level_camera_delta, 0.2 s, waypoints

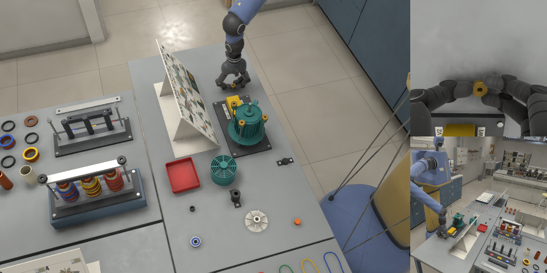R 125 1343 1175, 3 100 1, 97 -3 25, 12, tips 0 -19 158, 15 16 160, -15 15 160. Base. Camera 1357, 0 83 56, 100 0 0

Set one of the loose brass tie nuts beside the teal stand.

R500508499500500500488t500504498i500496498m500497498 B500500500
